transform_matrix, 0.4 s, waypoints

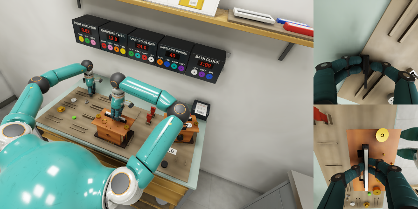R 420 -20 160, -1 3 -100, -100 -2 0, 4, tips 0 -10 146, 12 12 147, -12 11 147. L 655 328 8, 0 0 -100, -89 -45 0, 18, tips 0 19 129, 12 -16 130, -12 -16 130. Base. Camera -101 -327 823, 72 15 -68, 32 -94 13
right matrix: 0.020 -1.000 -0.005 0.420 -0.999 -0.020 0.026 -0.020 -0.026 0.005 -1.000 0.160; gripper: 0.004; thumb: 0.000 -0.010 0.146; index: 0.012 0.012 0.147; middle: -0.012 0.011 0.147
left matrix: 0.449 -0.893 0.002 0.655 -0.893 -0.449 0.000 0.328 0.001 -0.002 -1.000 0.008; gripper: 0.018; thumb: 0.000 0.019 0.129; index: 0.012 -0.016 0.130; middle: -0.012 -0.016 0.130
base: 0.000 0.000 0.000

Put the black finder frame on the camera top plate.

right gripper: 0.013; thumb: 0.000 -0.015 0.146; index: 0.012 0.016 0.146; middle: -0.012 0.016 0.147
left matrix: 0.450 -0.893 0.002 0.655 -0.893 -0.450 0.000 0.329 0.001 -0.002 -1.000 0.007; gripper: 0.008; thumb: 0.000 0.014 0.129; index: 0.012 -0.011 0.130; middle: -0.012 -0.010 0.130
